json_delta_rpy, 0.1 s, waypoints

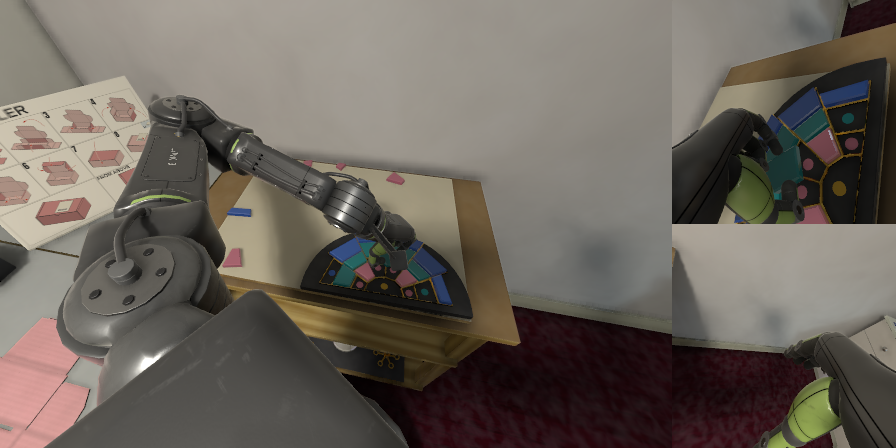R 520 -205 257, 0 0 -100, 100 0 0, 96, tips 15 -12 123, 21 106 124, 4 106 125, -13 107 122, -28 104 102. L 382 191 65, -1 1 -100, -96 26 1, 19, tips 17 -23 107, 17 -69 108, 7 -45 64, -10 -42 56, -22 -41 51. Base. Head 44 49. Camera 78 55 536, 47 46 -75, 70 -72 0

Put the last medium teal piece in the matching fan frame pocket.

{"right": {"position": {"x": 0.3, "y": -0.6, "z": -0.3}, "rotation": {"roll": 0.1, "pitch": -0.1, "yaw": 0.0}}, "left": {"position": {"x": 5.2, "y": -92.8, "z": -9.9}, "rotation": {"roll": -0.4, "pitch": 0.0, "yaw": -24.4}, "grip": 0.04, "thumb": {"thumb_x": -1.0, "thumb_y": -6.0, "thumb_z": -3.0}, "index": {"index_x": 1.1, "index_y": 7.8, "index_z": -3.2}, "middle": {"middle_x": 0.0, "middle_y": -0.1, "middle_z": 0.0}, "ring": {"ring_x": -0.2, "ring_y": -0.2, "ring_z": -0.2}, "little": {"little_x": 0.5, "little_y": 0.5, "little_z": 0.6}}, "base": {"forward": 0.6, "left": -0.2, "turn_left": -0.1}, "head": {"pan": -0.4, "tilt": 0.0}}
